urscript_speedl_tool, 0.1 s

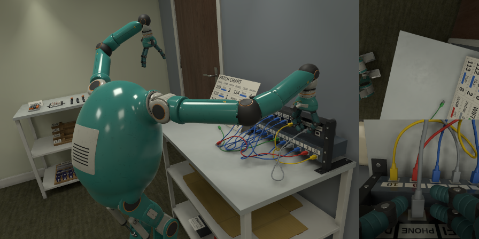R 466 449 945, 6 99 9, -49 -5 87, 23, tips 0 -21 145, 12 20 147, -12 19 147. L -178 179 1548, 7 98 17, 81 -15 56, 126, tips 0 75 145, 12 -74 147, -12 -74 147. Base. Camera 1413, -4 35 94, 99 11 0

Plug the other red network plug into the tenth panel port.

speedl(in_tool([0.066, 0.038, -0.123, -0.02, 0.15, -0.35]), a=5) # right
rq_move(202) # right
set_thumb([0.000, 0.000, 0.000]) # right
set_index([0.000, 0.000, 0.000]) # right
set_middle([0.000, 0.000, 0.000]) # right
speedl(in_tool([0.000, 0.000, 0.000, 0.00, 0.00, 0.00]), a=5) # left
rq_move(0) # left
set_thumb([0.000, 0.000, 0.000]) # left
set_index([0.000, 0.000, 0.000]) # left
set_middle([0.000, 0.000, 0.000]) # left
set_base([0.000, 0.000, 0.00])
